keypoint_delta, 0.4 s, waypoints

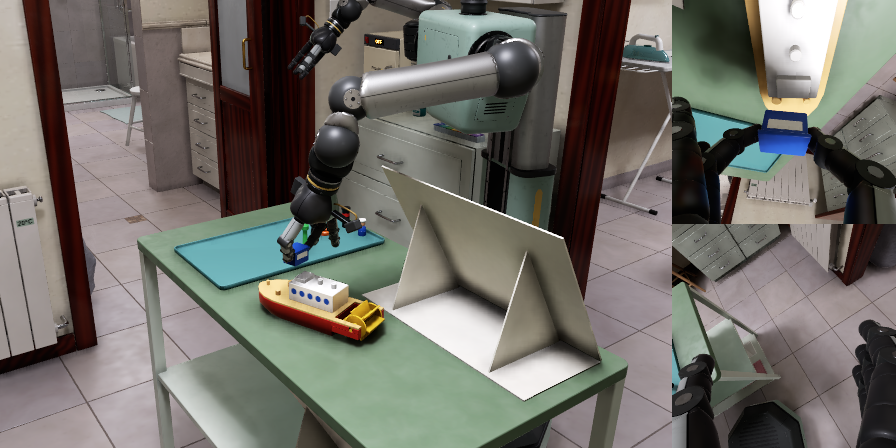R -108 351 2117, -64 73 -24, -14 20 97, 126, tips 0 -75 145, 23 74 147, 0 74 147, -23 74 147. L -67 525 1176, -30 93 23, -61 0 -79, 34, tips 0 27 144, 23 -87 141, 0 -25 146, -23 -78 145. Base. Camera 654, 0 37 93, 100 -1 0

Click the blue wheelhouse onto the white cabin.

R500500501 L519510482507499506485499486t500480493i500499499m500531487r500500500 B500500500
